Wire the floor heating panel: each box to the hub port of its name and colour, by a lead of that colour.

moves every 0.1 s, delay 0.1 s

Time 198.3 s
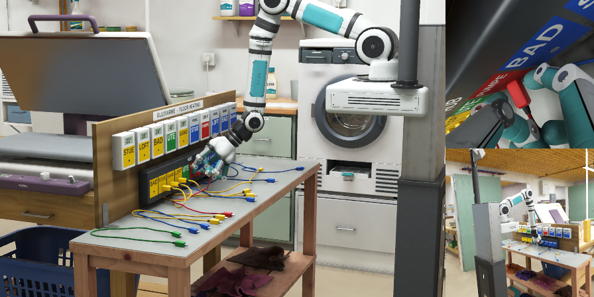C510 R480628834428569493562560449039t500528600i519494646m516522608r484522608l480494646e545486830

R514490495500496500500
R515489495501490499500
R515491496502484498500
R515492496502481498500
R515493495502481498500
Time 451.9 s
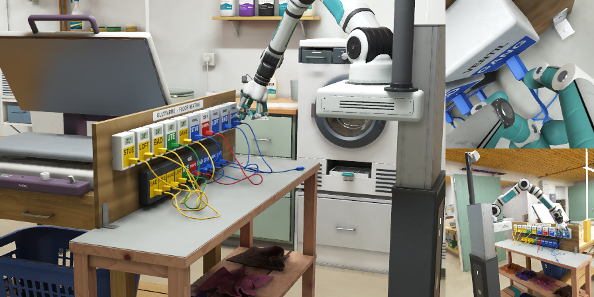C510 R519592914458590515583544465039t500528601i520494647m516522608r484522608l481494647e578468837

R491491467493500505500
R488501469493500504500
R488508473494500504500
R489514481495500503500
R491516488497500502500
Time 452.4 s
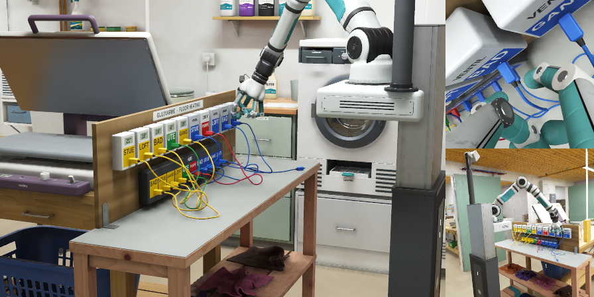C510 R514590899452587506579546460039t500528600i520494647m516522608r484522608l481494647e578463832

R493516494
R496513497
R498508499
hold
hold
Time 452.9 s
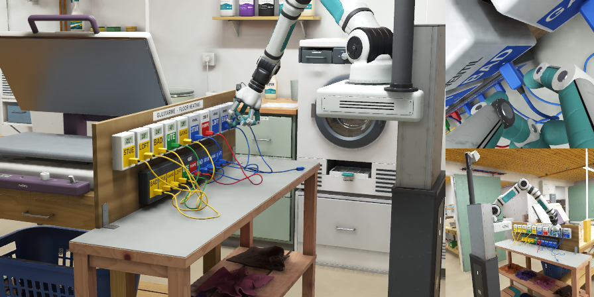C510 R511597897451587504579546459039t500528601i520494647m516522608r484522608l481494647e575467835

hold
R501504499
R501508498499500501500
hold
hold
hold
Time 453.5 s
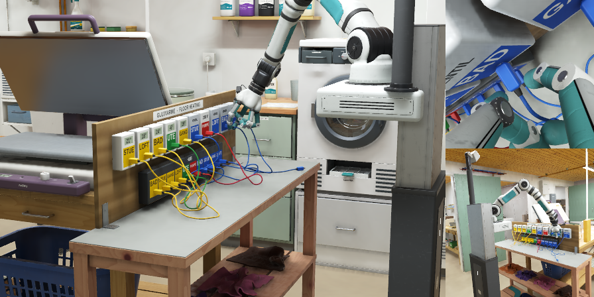C510 R511599897450587503578546459039t500528600i520494647m516522608r484522608l481494647e575469836

hold
R501501499i492503500l508503500
Ri491503499l509503499
Ri490503498l510503498
Ri488504495l512504495
Ri488504494l511503495
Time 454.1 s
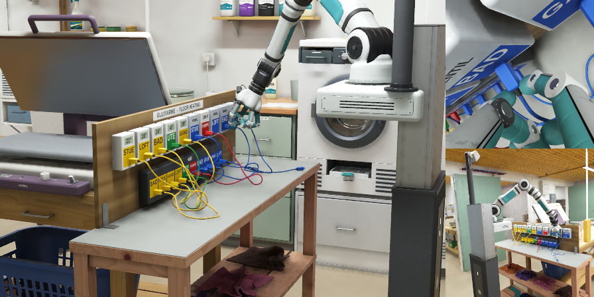C510 R511599897450587503578546459039t500528600i511496646m516522608r484522608l490497646e575469836

Ri487504494l513504493
Ri487504493l514504491
Rl516503490
Rl517503489
Rl517502489
Rl517501489
hold
R501500500
R500498502
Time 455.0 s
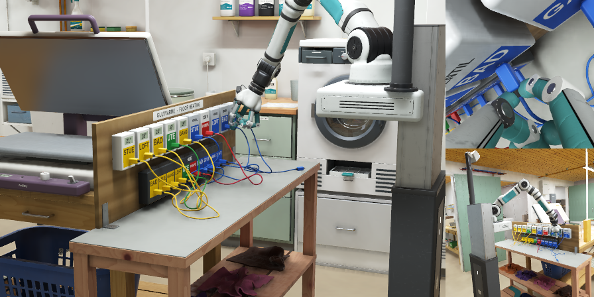C510 R511599897450587503578546459039t500528600i509498646m516522608r484522608l492498645e575469836

R498496503
R496496504
R495497503
R494498503
R493498504
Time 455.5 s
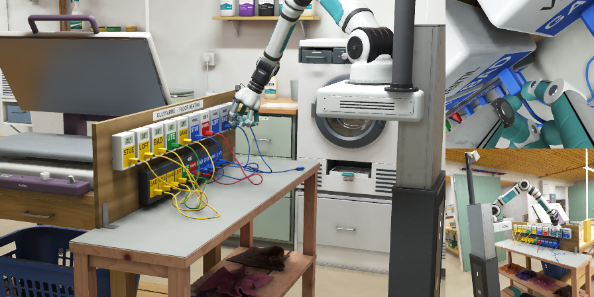C510 R510598898451587503579546459039t500528601i509503645m516522608r484522608l493503644e574469836

R492498504l512493494
R492498504l516492492
R493498504l518493490
Rl519493489
Rl519493488
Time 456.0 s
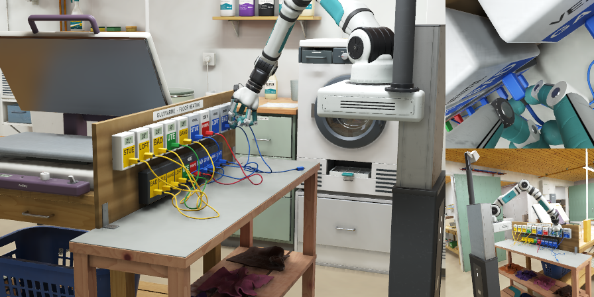C510 R508597898451587503579546458039t500528600i510507644m516522608r484522608l493508643e574470836

hold
R494498503
R493497504
R492496504
hold
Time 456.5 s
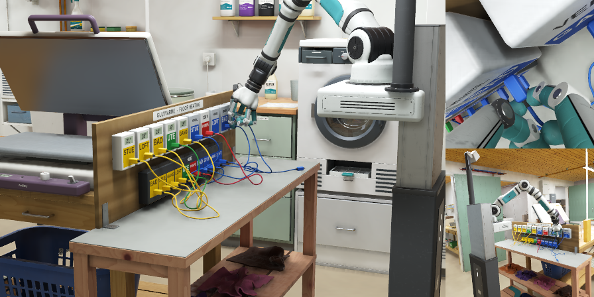C510 R508597899451587502579546458039t500528601i510510644m516522608r484522608l493510642e573470836

hold
hold
R498498502
R503499500
R506499498
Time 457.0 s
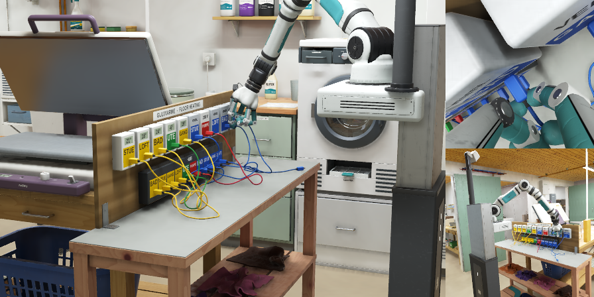C510 R508597898451587503579546458039t500528600i510509644m516522608r484522608l493509642e573470836

R508500497
R506499498
hold
hold
Ri501499499l493498501
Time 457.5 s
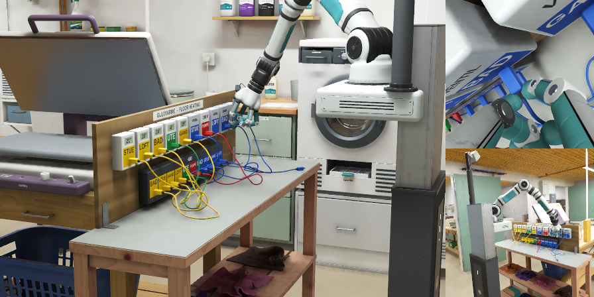C510 R510597897450587503578546459039t500528600i510501646m516522608r484522608l493502643e575468836

Ri508498501l492498501
Rl492498501
Ri508498500l492497500
Ri506496500l492495501
Ri503496500l495495502
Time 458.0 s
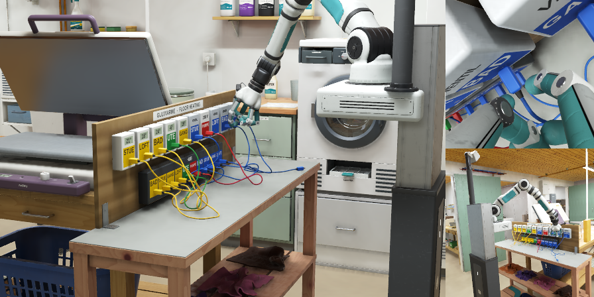C510 R510597898450587503578546459039t500528600i518499646m516522608r484522608l484499644e575468835

Ri501496501l498496502
hold
hold
R509495496500499500500i500499500
R516490493500497500500
R518488493501492500500
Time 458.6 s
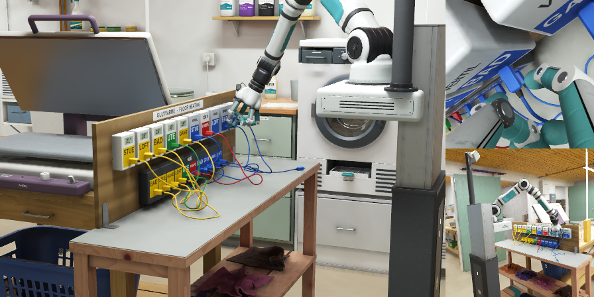C510 R511596897450587503579546459039t500528600i520494647m516522608r484522608l480494646e576467835

R516491495501486499500
R515493496501482499500
R516494497500480499500
R517494496500480500500
R518495497501480500500
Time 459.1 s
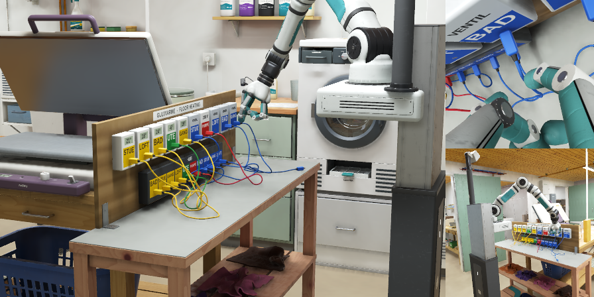C510 R520591895452587491587546481039t500528601i520494647m516522608r484522608l480494646e580465835

R518496496501480500500
R517496497501481500500
R518497497501481500500
R518498497501480500500
R518499498500480499500
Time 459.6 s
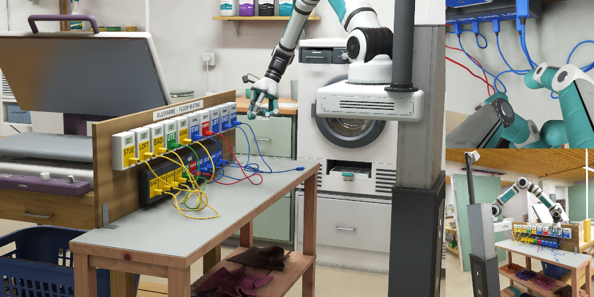C510 R529589893458588477588546514039t500528600i520494647m516522608r484522608l480494646e584466837

R518500499501481499500
R518500499501481500500
R518500499501480501500
R517502499501480500500
R517502500501481500500
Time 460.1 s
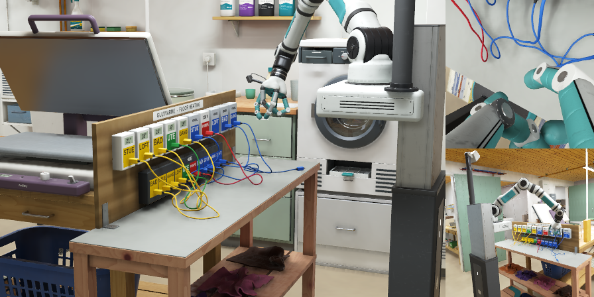C510 R539588892469588464577546545039t500528601i520494647m516522608r484522608l480494646e585469841

R517503500501481500500
R517503501501480500500
R517504501500480500500
R516504502500481500500
R516505502501481501500
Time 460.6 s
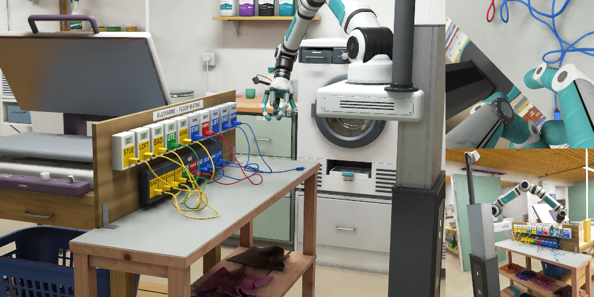C510 R548590893483589457555545570039t500528600i520494647m516522608r484522608l480494646e585473844

R515506502501481501500
R515506502501480500500
R514507502501480500500
R514507503501481501500
R514507503500481501500
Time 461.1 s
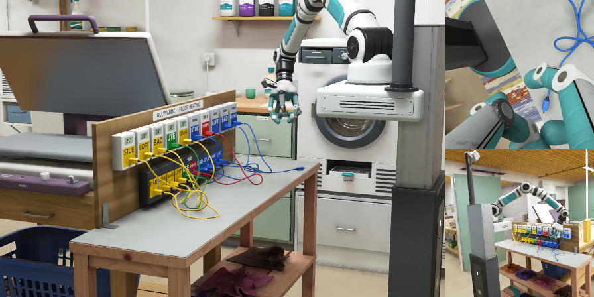C510 R557593895498589454526544586039t500528600i520494647m516522608r484522608l480494646e584476846

R513508503500480501500
R512509504501480501500
R512509504501481500500
R512509503500481500500
R511510503500480501500
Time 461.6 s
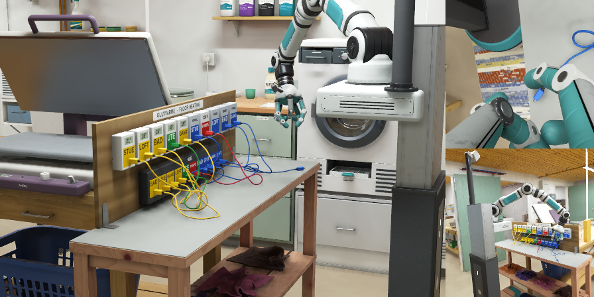C510 R564597897513589457493544589039t500528600i520494647m516522608r484522608l480494646e583480848

R510510504501480501500
R509510503501481501500
R509511503500481501500
R509511503500481501500
R508511503500480500500
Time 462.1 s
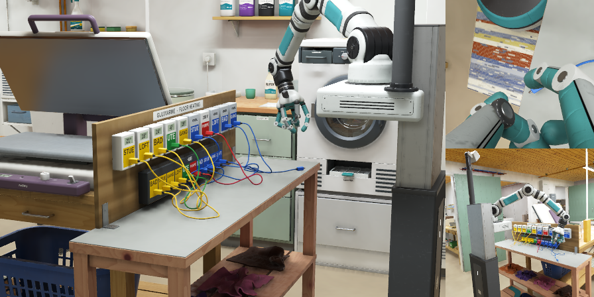C510 R570602900525590464461544581039t500528600i520494647m516522608r484522608l480494646e581483848

R507511502500480500500
R506512502500481501500
R506511503500481501500
R505512502500480501500
R504512501500480501500
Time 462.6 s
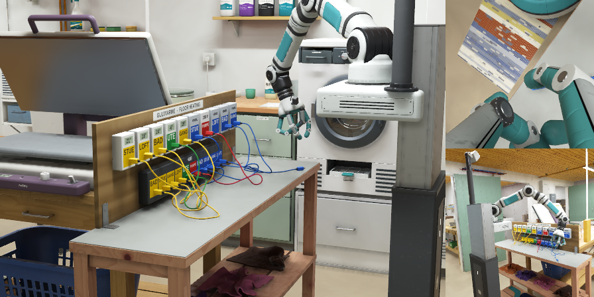C510 R573608902536590474434544561039t500528600i520494647m516522608r484522608l480494646e579484848

R504512501500481501500
R503512500500481500500
R502512500499481500500
R502512500499480501500
R502512500500480501500
